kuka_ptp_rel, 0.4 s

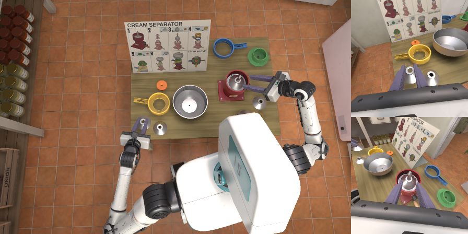R joints -5 43 25 132 -107 86 -16, 424 -289 935, 56 44 -70, 62 -79 0, 47. L joints -30 43 8 139 -140 52 4, 406 248 833, 70 -32 -64, -41 -91 0, 28. Torso joints 329. Base. Camera 123 156 1979, 22 -6 -97, -28 -96 0

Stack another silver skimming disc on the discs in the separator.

R: PTP_REL {A1 -18.48, A2 -15.20, A3 16.58, A4 3.87, A5 -3.05, A6 -4.21, A7 -11.18}
R: GRIP(57.6)
L: PTP_REL {A1 22.71, A2 -1.93, A3 -17.71, A4 3.02, A5 -1.18, A6 14.33, A7 3.74}
L: GRIP(0.0)
